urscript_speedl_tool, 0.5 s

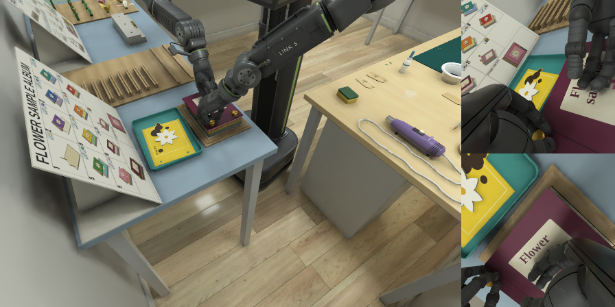R -55 482 629, 49 21 -85, -11 98 18, 18, tips 13 24 104, 20 55 105, 5 54 105, -8 34 56, -18 33 50. L -51 510 550, 1 100 1, 100 -1 0, 6, tips 15 -30 103, 20 -45 104, 5 -52 104, -9 -36 47, -18 -35 43. Base. Camera 1368, 1 77 64, 100 -1 0

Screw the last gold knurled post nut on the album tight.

speedl(in_tool([0.000, 0.000, 0.000, 0.00, 0.00, 0.00]), a=5) # right
rq_move(186) # right
set_thumb([0.000, 0.000, 0.000]) # right
set_index([0.000, 0.000, 0.000]) # right
set_middle([0.000, 0.000, 0.000]) # right
set_ring([0.000, 0.000, 0.000]) # right
set_little([0.000, 0.000, 0.000]) # right
speedl(in_tool([-0.001, 0.001, 0.000, 0.00, -0.01, 1.42]), a=5) # left
rq_move(255) # left
set_thumb([-0.002, -0.003, -0.001]) # left
set_index([0.000, 0.002, 0.000]) # left
set_middle([0.000, 0.002, -0.002]) # left
set_ring([0.000, 0.000, 0.000]) # left
set_little([0.000, 0.000, 0.000]) # left
set_base([0.000, 0.000, 0.000])
